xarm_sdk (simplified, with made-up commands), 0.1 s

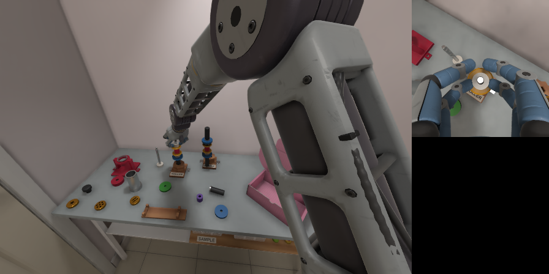R 892 406 973, 49 34 -80, 56 -83 0, 9, tips 19 -14 144, 18 11 144, -18 19 146, -18 -19 146. Base. Camera 317 198 1359, 85 8 -52, 9 -100 0
arm.set_servo_cartesian([891.6, 406.1, 972.6, -179.7, -36.7, 34.1])
arm.set_gripper_position(62)
arm.move_thumb(18.5, -14.0, 143.9)
arm.move_index(18.4, 11.2, 143.5)
arm.move_middle(-18.4, 19.3, 145.7)
arm.move_ring(-18.4, -19.0, 146.0)
base.move(0.0, 0.0, 0.0)

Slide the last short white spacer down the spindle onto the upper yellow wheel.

arm.set_servo_cartesian([871.8, 391.2, 976.6, -179.7, -36.7, 34.0])
arm.set_gripper_position(503)
arm.move_thumb(18.5, -52.0, 146.9)
arm.move_index(18.4, 51.2, 146.5)
arm.move_middle(-18.4, 51.3, 146.7)
arm.move_ring(-18.4, -51.0, 147.0)
base.move(-0.1, 0.0, 0.0)
